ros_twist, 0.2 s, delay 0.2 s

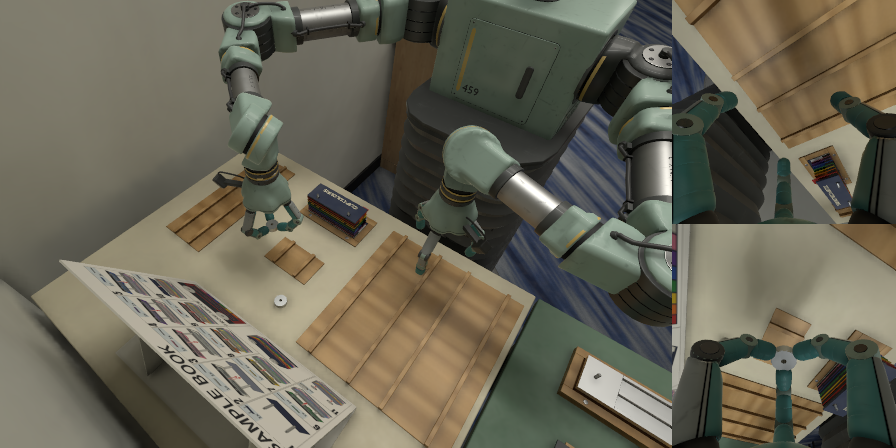R 526 -217 91, 1 0 -100, -100 3 -1, 22, tips 0 -18 132, 16 9 131, -17 9 131. L 351 71 102, 0 0 -100, 100 4 0, 110, tips 0 63 147, 55 -31 147, -55 -32 147. Base. Camera 820 204 708, -49 -41 -77, -65 76 1

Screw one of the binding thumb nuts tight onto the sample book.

right_twist: {linear: {x: -0.207, y: -0.007, z: 0.013}, angular: {x: 0.02, y: 0.00, z: 0.73}}
right_gripper: {position: 0.007}
right_thumb: {thumb_x: 0.000, thumb_y: 0.000, thumb_z: 0.000}
right_index: {index_x: 0.000, index_y: 0.000, index_z: 0.000}
right_middle: {middle_x: 0.000, middle_y: 0.000, middle_z: 0.000}
left_twist: {linear: {x: 0.000, y: 0.000, z: 0.000}, angular: {x: 0.00, y: 0.00, z: 0.00}}
left_gripper: {position: 0.111}
left_thumb: {thumb_x: 0.000, thumb_y: 0.000, thumb_z: 0.000}
left_index: {index_x: 0.000, index_y: 0.000, index_z: 0.000}
left_middle: {middle_x: 0.000, middle_y: 0.000, middle_z: 0.000}
cmd_vel: {linear: {x: 0.000, y: 0.000}, angular: {z: 0.00}}
